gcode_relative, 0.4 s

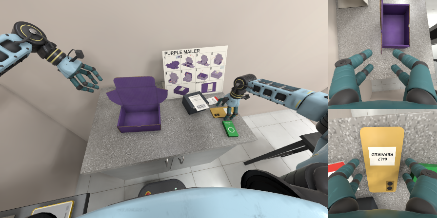R 469 -451 18, -1 0 -100, -100 4 0, 92, tips 19 -54 131, 19 54 131, -19 54 131, -19 -54 131. L 573 234 237, -4 -50 -87, -100 9 0, 39, tips 19 28 131, 19 -28 131, -19 -28 131, -19 28 131. Base. Camera 128 -13 565, 60 -10 -79, -16 -99 0

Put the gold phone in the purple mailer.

T1 G91 G1 X-0.1 Y-0.2 Z-0.4 A0.0 B0.0 C0.0 S92.1
T2 G91 G1 X0.0 Y0.0 Z0.0 A0.0 B0.0 C0.0 S39.3
